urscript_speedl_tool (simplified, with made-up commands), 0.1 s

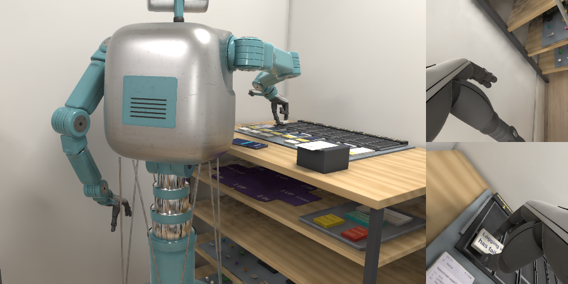R 327 317 1859, 15 99 -4, 83 -11 55, 17, tips 15 25 124, 15 69 125, 6 44 63. L -360 668 1489, 5 99 13, -33 14 -93, 96, tips 15 12 123, 21 -106 124, 4 -106 125. Base. Camera 1200, 0 22 97, 100 -1 0

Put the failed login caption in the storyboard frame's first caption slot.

right: speedl(in_tool([0.002, -0.005, 0.038, -0.10, -0.01, -0.03]), a=5)
right: rq_move(251)
right: set_thumb([0.000, 0.000, 0.000])
right: set_index([0.000, 0.000, 0.000])
right: set_middle([0.000, 0.000, 0.000])
left: speedl(in_tool([0.000, 0.000, 0.000, 0.00, 0.00, 0.00]), a=5)
left: rq_move(0)
left: set_thumb([0.000, 0.000, 0.000])
left: set_index([0.000, 0.000, 0.000])
left: set_middle([0.000, 0.000, 0.000])
set_base([0.000, 0.000, 0.00])
